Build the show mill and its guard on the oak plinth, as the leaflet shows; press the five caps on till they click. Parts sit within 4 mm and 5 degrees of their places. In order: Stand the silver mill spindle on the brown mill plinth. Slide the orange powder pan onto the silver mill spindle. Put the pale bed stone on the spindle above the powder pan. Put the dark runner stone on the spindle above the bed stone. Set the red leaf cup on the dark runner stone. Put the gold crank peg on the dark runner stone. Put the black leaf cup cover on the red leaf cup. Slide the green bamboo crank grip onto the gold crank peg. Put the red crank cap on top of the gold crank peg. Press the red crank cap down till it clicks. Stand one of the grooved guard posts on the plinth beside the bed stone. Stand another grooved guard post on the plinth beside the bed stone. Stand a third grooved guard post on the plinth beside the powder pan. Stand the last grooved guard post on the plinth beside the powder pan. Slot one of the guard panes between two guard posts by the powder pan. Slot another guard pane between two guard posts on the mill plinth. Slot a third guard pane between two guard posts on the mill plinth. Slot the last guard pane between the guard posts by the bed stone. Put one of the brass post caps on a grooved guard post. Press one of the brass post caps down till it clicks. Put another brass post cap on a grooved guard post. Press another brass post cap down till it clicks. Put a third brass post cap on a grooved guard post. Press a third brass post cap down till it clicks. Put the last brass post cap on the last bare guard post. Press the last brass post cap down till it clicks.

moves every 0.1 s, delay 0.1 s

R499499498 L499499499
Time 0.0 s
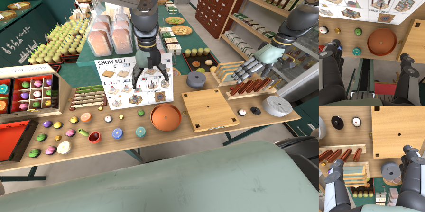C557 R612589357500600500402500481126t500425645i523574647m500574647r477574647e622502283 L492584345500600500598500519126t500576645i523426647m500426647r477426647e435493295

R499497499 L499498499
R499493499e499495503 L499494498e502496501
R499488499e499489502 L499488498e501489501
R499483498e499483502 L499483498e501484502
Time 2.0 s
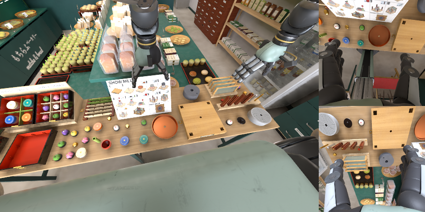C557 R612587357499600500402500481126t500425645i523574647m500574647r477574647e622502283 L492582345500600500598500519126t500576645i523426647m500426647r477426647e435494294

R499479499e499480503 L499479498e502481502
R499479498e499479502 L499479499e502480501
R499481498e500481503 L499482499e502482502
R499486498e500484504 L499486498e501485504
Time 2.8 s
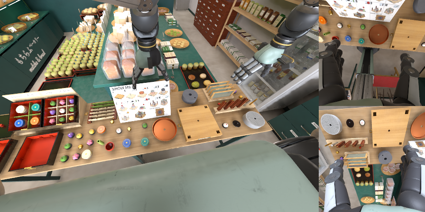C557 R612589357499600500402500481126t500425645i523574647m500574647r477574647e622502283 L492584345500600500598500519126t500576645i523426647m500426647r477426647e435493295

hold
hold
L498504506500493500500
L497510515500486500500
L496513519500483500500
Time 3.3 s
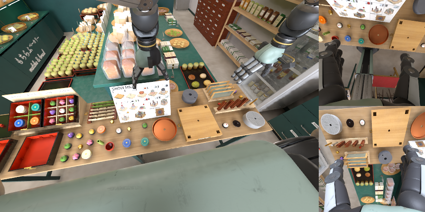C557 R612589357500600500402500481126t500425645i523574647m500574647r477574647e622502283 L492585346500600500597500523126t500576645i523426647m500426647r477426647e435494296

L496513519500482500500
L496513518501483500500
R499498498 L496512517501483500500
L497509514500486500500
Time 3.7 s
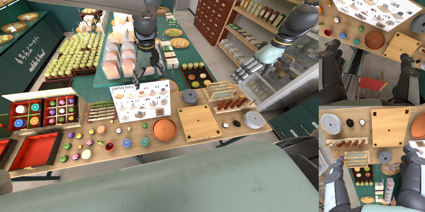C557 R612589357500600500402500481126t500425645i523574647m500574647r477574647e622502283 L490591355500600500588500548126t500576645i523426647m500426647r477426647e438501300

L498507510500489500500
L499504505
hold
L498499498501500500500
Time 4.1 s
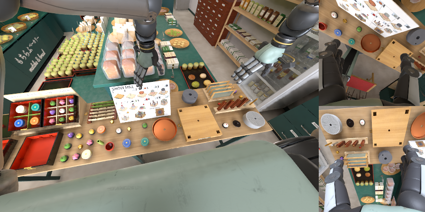C557 R612589357500600500402500481126t500425645i523574647m500574647r477574647e622502283 L490594360500600500579500562126t500576645i523426647m500426647r477426647e440505303

hold
L499498498
hold
B499494500
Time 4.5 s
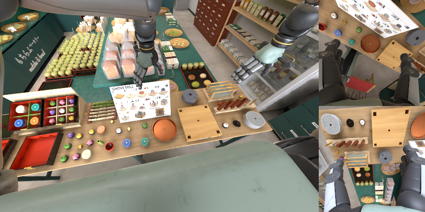C557 R612589357500600500402500481126t500425645i523574647m500574647r477574647e622502283 L490594361500600501579500562126t500576645i523426647m500426647r477426647e440505303

B498485499
B497474499
B496465498
B495457498
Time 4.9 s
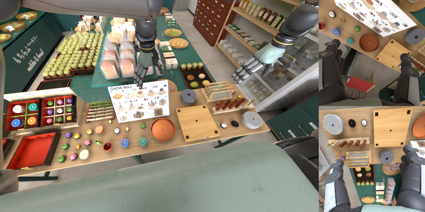C557 R613588357500600500402500481126t500425645i523574647m500574647r477574647e625502283 L491594361501600501579499562126t500576645i523426647m500426647r477426647e443505304

B495451497
B494448497
B494448497
B494448498
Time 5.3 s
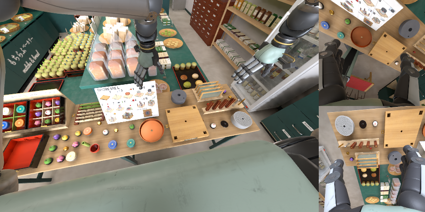C557 R612589357499600500402499481126t500425645i523574647m500574647r477574647e622502283 L490594360500600500579500562126t500576645i523426647m500426647r477426647e440505303

B495452498
B495458498
B496466498
B497475499
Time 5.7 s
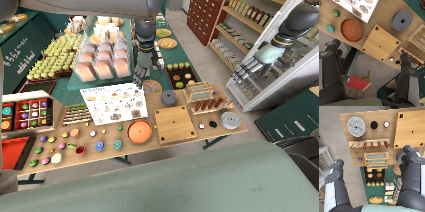C557 R611589357499600500402499481126t500425645i523574647m500574647r477574647e621501283 L489594360500600501579500562126t500576645i523426647m500426647r477426647e439505303

B498484499
hold
hold
hold
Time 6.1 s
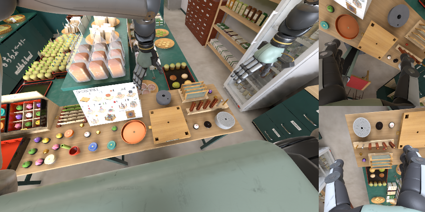C557 R610589357499600500402499481126t500425645i523574647m500574647r477574647e620501283 L488594360500600501579500562126t500576645i523426647m500426647r477426647e437505303

hold
hold
hold
hold
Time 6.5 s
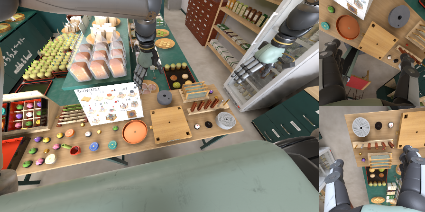C557 R612588357500600500402500481126t500425645i523574647m500574647r477574647e623502283 L490594361500600500579500562126t500576645i523426647m500426647r477426647e441505303

hold
hold
R497498498 L497499498
hold
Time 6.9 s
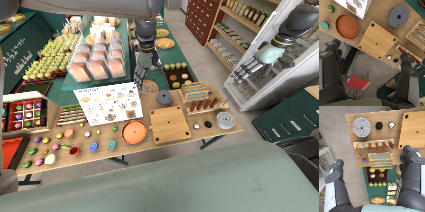C557 R611589357499600500402499481126t500425645i523574647m500574647r477574647e622502283 L489594360500600500579500562126t500576645i523426647m500426647r477426647e439505303

R503500498500501501500
R507500498501503501500
R510501497502505501500
R512501496502507502500e505504495
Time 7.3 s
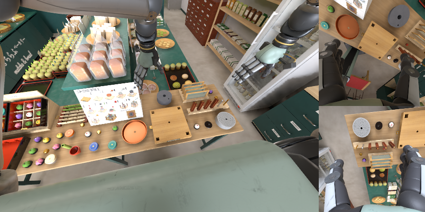C557 R613589357499600501401499483126t500425645i523574647m500574647r477574647e623502282 L490594360500600500579500562126t500576645i523426647m500426647r477426647e441505303

R514502495502509503500e506505494
R517504494502510504500e509508492
R520506494502511504500e511511491
R522508494502513505500e512514490
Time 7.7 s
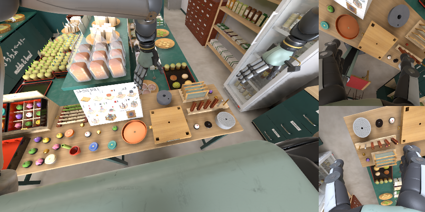C557 R620590355494600504400494495126t500425645i523574647m500574647r477574647e627505278 L490594360500600501579500562126t500576645i523426647m500426647r477426647e440505303

R523512492502515506500e513517489
R523515492502515507500e514519489
R521518492502515507500e514521490
R519523491501516508500e513524490
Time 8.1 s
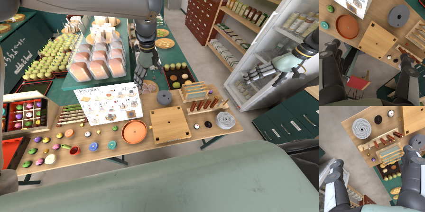C557 R630596353486599509403485516126t500425645i523574647m500574647r477574647e633513272 L490594361500600500579500562126t500576645i523426647m500426647r477426647e440505303

R517527492501516509500
R513530493500516509500
R509534494499516509500e512534497
R504537497499515509500e510535500
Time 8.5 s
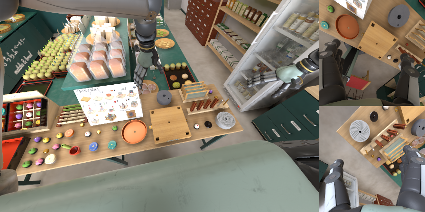C557 R638608351475596514412472539126t500425645i523574647m500574647r477574647e639524267 L490594361500600500579500562126t500576645i523426647m500426647r477426647e440505304

R499539500498514510500e507534505
R493541502497513510500e505537509
R488541505497512509500e503538511
R483540508496511508500e501536515
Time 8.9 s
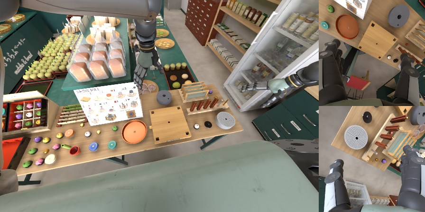C557 R638625351464592518428461558126t500425645i523574647m500574647r477574647e642538268 L490594361500600501579500562126t500576645i523426647m500426647r477426647e440505304

R479537511496509507500e498533520
R475536514496507506500
R473531517496506505500
R473528519496506504500e491524528
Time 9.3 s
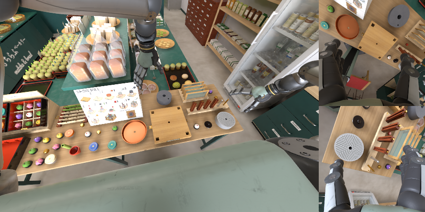C557 R629643357456588517442458569126t500425645i523574647m500574647r477574647e641552275 L490594361500600501579500562126t500576645i523426647m500426647r477426647e440505304

R473523521496505502500e488516529
R473517524497504501500e487512532
R474513525497503499500e484509532
R478508525497502497500e482505533
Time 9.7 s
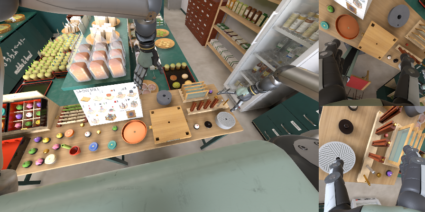C557 R617653367453587515449460576126t500425645i523574647m500574647r477574647e637560287 L490594360500600501579500562126t500576645i523426647m500426647r477426647e440505303

R481504526498502496500e482500533
R486500524498502495500e482496531
R492496521498503494500e483493527
R497493518497503492500e482491526
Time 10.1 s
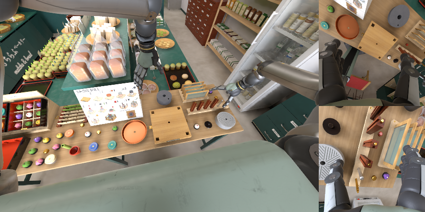C557 R610656378458590513450466579126t500425645i523574647m500574647r477574647e630560299 L490594360500600500579500562126t500576645i523426647m500426647r477426647e440505303

R503491513497504491500e484489522
R507489510496505490500e484488521
R512489505495506489500e485487519
R516488501495506489500e487487515
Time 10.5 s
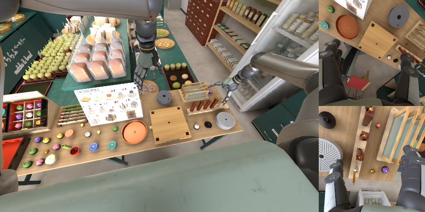C557 R611654385471595510451477584126t500425645i523574647m500574647r477574647e624555308 L490595360500600501579500562126t500576645i523426647m500426647r477426647e440505303

R518487498495506489500e488487513
R519487496496507489500e490489510
R518487495496507490500e492490510
R516489494496506491500e490491510
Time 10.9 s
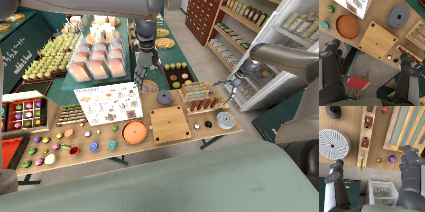C557 R620649386488599505457490590126t500425645i523574647m500574647r477574647e620549312 L490595360500600500579500562126t500576645i523426647m500426647r477426647e440505303

R513491494497504493500e492496507
R509491496498503495500e494496506
R506494496499502496500e494498505
R503495497
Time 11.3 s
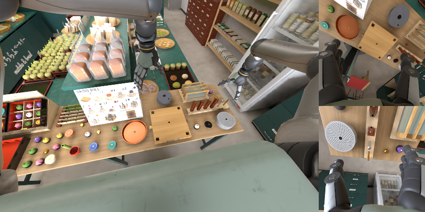C557 R626645384498600501463499593126t500425645i523574647m500574647r477574647e619546314 L490594360500600500579500562126t500576645i523426647m500426647r477426647e440505303

hold
hold
hold
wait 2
R498498497
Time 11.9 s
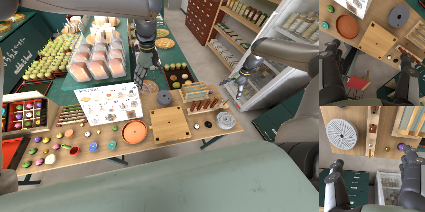C557 R627644384500600500464500593126t500425645i523574647m500574647r477574647e619545313 L490594360500600501579500562126t500576645i523426647m500426647r477426647e440505303

R498497497
R498497497
hold
hold
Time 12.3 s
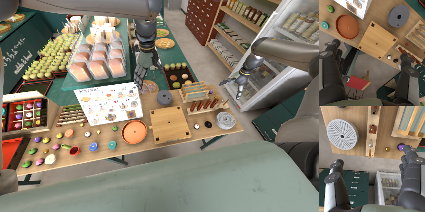C557 R627644383500600500464500593126t500425645i523574647m500574647r477574647e619545313 L490594360500600500579500562126t500576645i523426647m500426647r477426647e440505303

hold
R499501498t500503500i500497500m500497500r500497500
R499503498t500507500i500493500m500493500r500493500
R499503498t500510500i500490500m500490500r500490500
R499504498501501500500t500511500i500489500m500489500r500489500e498509502
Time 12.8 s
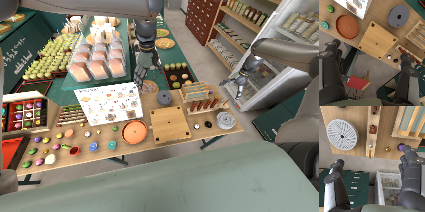C557 R627645383500600500464500593125t500427645i523570647m500570647r477570647e619545313 L490594360500600500579500562126t500576645i523426647m500426647r477426647e440505303

R499505498t500509500i500489500m500489500r500489500
R500505498t500507500i500489500m500489500r500489500
R499505499501500500500t500506500i500489500m500489500r500489500
R498506498501500501500t500506499i500489499m500489499r500489499
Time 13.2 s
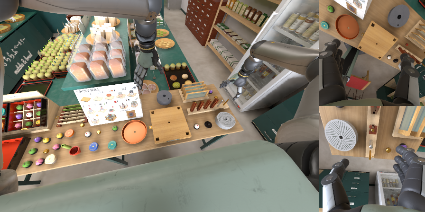C557 R627647383500600501465499594101t500438646i523557647m500557647r477557647e619548313 L490594360500600501579500562126t500576645i523426647m500426647r477426647e440505303

R499507497501500501500t500507499i500489499m500489499r500489499
R499507498502500500500t500508499i500489500m500489500r500489500
R499506498t500509499i500489500m500489500r500489500
R499506498501500500500t500509499i500488500m500488500r500488500e498509502
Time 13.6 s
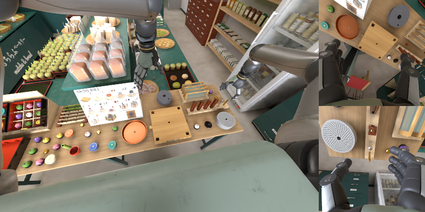C557 R627651383499600503465497594081t500445645i523544646m500544646r477544646e620549312 L490594360500600500579500562126t500576645i523426647m500426647r477426647e440505303

R499505498t500510500i500488500m500488500r500488500e498509503
R500505498501500501500t500510500i500488500m500488500r500488500
R500504499t500510500i500489500m500489500r500489500
R499505498501500500500t500511500i500495500m500495500r500495500
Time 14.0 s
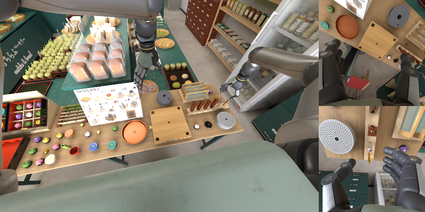C557 R627654383498600504465496594058t500455645i523531646m500531646r477531646e621552311 L490594360500600500579500562126t500576645i523426647m500426647r477426647e440505303

R498504498t500512500i500495500m500495500r500495500
R499504498501500500500t500512500
R499503499t500512500
R499503498t500510498i500494499m500494499r500494499
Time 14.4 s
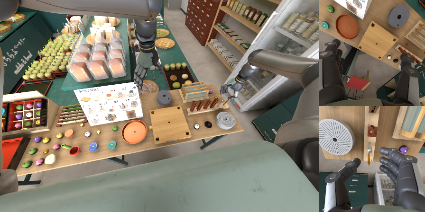C557 R627656383498600505465495593039t500467645i523524646m500524646r477524646e621553311 L490594360500600501579500562126t500576645i523426647m500426647r477426647e440505303

R499503498501500500500t500501500i500499500m500499500r500499500
R499503498t500501500
R499502498t500504500i500499500m500499500r500499500
R499502499t500516495i500493498m500493498r500493498
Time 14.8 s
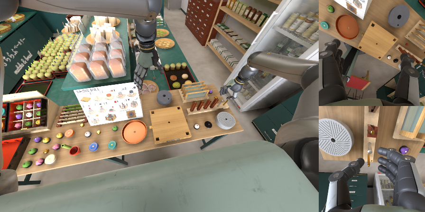C557 R627659383498600506465494593030t500474644i523521646m500521646r477521646e621554311 L490594360500600501579500562126t500576645i523426647m500426647r477426647e440505303

R499501499t500501500i500501500m500501500r500501500
R499501498501500500500t500498501
R499501498
R499501498i500503501m500503501r500503501
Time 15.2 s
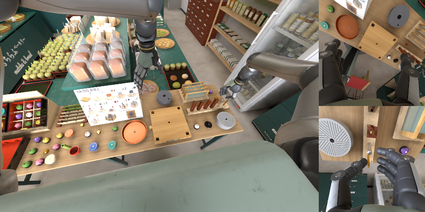C557 R627660383498600506465493593023t500479643i523520646m500520646r477520646e621554311 L490594360500600500579500562126t500576645i523426647m500426647r477426647e440505303

hold
R499500498
R499500498
hold
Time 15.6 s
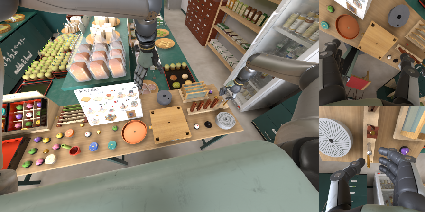C557 R627661383498600507465493593029t500476645i523523647m500523647r477523647e621555311 L490594360500600501579500562126t500576645i523426647m500426647r477426647e440505303

hold
R501506498
R502514497
R501517497
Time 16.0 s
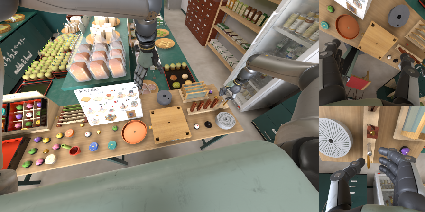C557 R628662383498600507465493593029t500476645i523523647m500523647r477523647e621556311 L490594360500600501579500562126t500576645i523426647m500426647r477426647e440505303

R500516498
R499516498
R499515498t500501500i500498500m500498500r500498500
R499513498t500504500i500495500m500495500r500495500
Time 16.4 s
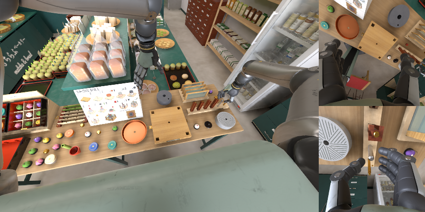C557 R628670383498600506465493593029t500476645i523523647m500523647r477523647e619560313 L490594360500600500579500562126t500576645i523426647m500426647r477426647e440505303

R499510498
R499505498t500504500i500495500m500495500r500495500
R499501498t500504500i500495500m500495500r500495500
Rt500504500i500495500m500495500r500495500
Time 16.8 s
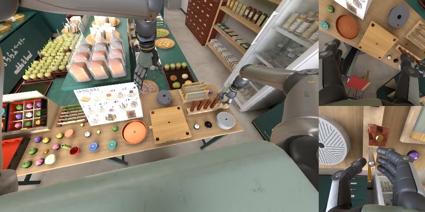C557 R628675383498600506465493593022t500479645i523518647m500518647r477518647e617563314 L490594360500600501579500562126t500576645i523426647m500426647r477426647e440505303

Rt500504500i500495500m500495500r500495500
Rt500504500i500495500m500495500r500495500
Rt500504500i500495500m500495500r500495500
R500498499t500504500i500495500m500494500r500495500
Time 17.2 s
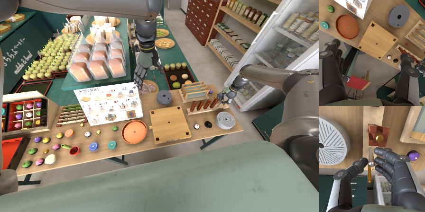C557 R628675383498600507465493593012t500483645i523513647m500513647r477513647e617563314 L490594360500600501579500562126t500576645i523426647m500426647r477426647e440505303

Rt500499500i500494500m500499499r500494500
Ri500494500m500500499r500494500
Rt500503499i500499499m500496498r500499499
Rt500507498i500499499m500494499r500499499
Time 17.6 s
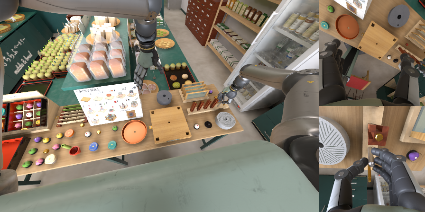C557 R628675383498600507465493593012t500483645i523507647m500512647r477507647e617563314 L490594360500600501579500562126t500576645i523426647m500426647r477426647e440505303

Rt500509497i500499498m500493498r500499498
R499492498i500499499r500499499 L495505495500495500500t500496500i500504500m500504500r500504500
R499480498 L489515489500486500500t500493500i500507500m500507500r500507500
R498469496m500492498 L482524483500478500500t500490500i500510500m500510500r500510500
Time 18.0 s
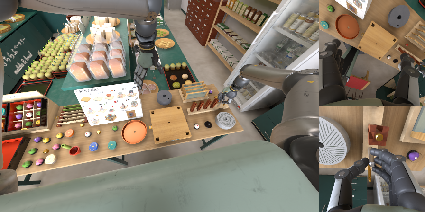C557 R628674383498600507465493593009t500485645i523505645m500512648r477505645e618563314 L489595360500600500577500564126t500575645i523427647m500427647r477427647e439505303

R495461492 L476531478500471500500t500489500i500510500m500510500r500510500
R490464483t500506498m500492497e516479483 L475534476500468500500t500490500i500511500m500511500r500511500
R482472472 L475535476500467500500t500492500i500511500m500511500r500511500
R472481467 L476536476500466500500t500494500i500511500m500511500r500511500
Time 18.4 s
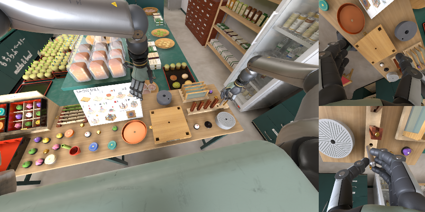C557 R627660379498600507465493593009t500486644i523505645m500513648r477505645e625554307 L480608352500600500545500589106t500563645i523439647m500439647r477439647e425513306

R464489468 L476535476500467500500t500494500i500511500m500511500r500511500
R457494473 L476535477500467500500t500494500i500511500m500511500r500511500e474524500
R451496479 L475536478500467500500t500493499i500511500m500511500r500511500e475524498
R448498484 L475536478500467500500t500492499i500504500m500504500r500504500e475526497
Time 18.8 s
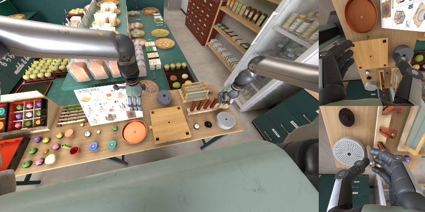C557 R612655367498600507465493593009t500486644i523505645m500513648r477505645e632552297 L470624343500600500496500600087t500557646i523452647m500452647r477452647e411524307

R447499486 L474537476500466500500t500491500i500505500m500505500r500505500e476528496
R447499487 L475536476500466500500t500490500i500504500m500504500r500504500
R449499487 L476535477500467500500t500494500i500500499m500500499r500500499
R448500486 L476535476500466500500t500490499i500506499m500506499r500506499
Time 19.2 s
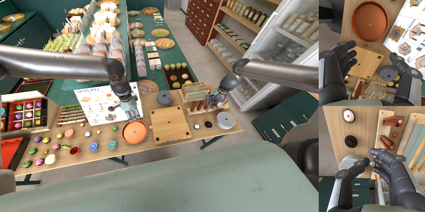C557 R590655361498600507465493593009t500486644i523505645m500513648r477505645e630552301 L460640333500600500448500585072t500548645i523459647m500459647r477459647e400536304

R448500486e480499526 L476535476500466500500t500501500i500501500m500501500r500501500
R449500486e477498527 L476535478500467500500t500499499
R448499486 L475536477500467500500t500498500
R449501485 L476534478500468500500e482525485
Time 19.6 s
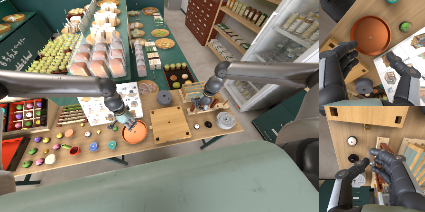C557 R567655355498600507465493593009t500486644i523505645m500513648r477505645e622552311 L449656324500600500413500549065t500544645i523461646m500461646r477461646e390549299

R449502485 L478532479500470500500e484522485
R450503486 L480528481500473500500e486520485
R451504486 L483523484500478500500
R455506488t500505498m500491496 L488517488500484500500
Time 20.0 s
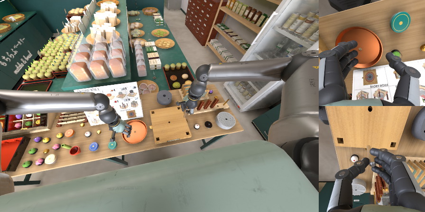C557 R545657349498600506465494593009t500486644i523505645m500513648r477505645e609553323 L440671315500600500400500505063t500541645i523461647m500461647r477461647e382559292

R461508489 L492512491500488500500
R468508491 L495507495500493500500
R474507493e472504512
R480505495e477502509
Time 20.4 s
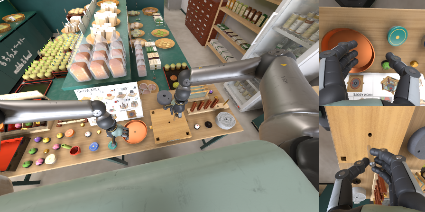C557 R528661345499600506465494593009t500486644i523505645m500513648r477505645e595557331 L436677312500600500401500486062t500541645i523461647m500461647r477461647e380563288

R487504496500500500500e485505505 L501499499500500500500
R493502496e490503503 L501499499
Re496502501
hold
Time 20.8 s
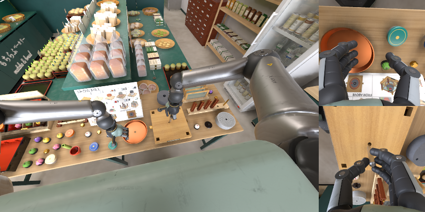C557 R521663344499600506465494593009t500486644i523505645m500513648r477505645e587559334 L436677312500600500401500486062t500541645i523461647m500461647r477461647e380563288

R501499499
hold
hold
hold
